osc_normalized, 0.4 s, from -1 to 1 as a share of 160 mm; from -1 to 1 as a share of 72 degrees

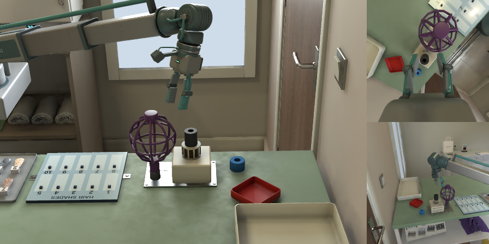R 790 -557 241, -23 -19 -96, -62 79 0, 43. Camera 861 -1924 899, -4 88 -47, 100 2 -3

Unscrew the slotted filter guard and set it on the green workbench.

[0.096, 0.016, -0.060, 0.035, -0.066, -0.225, 0.09]
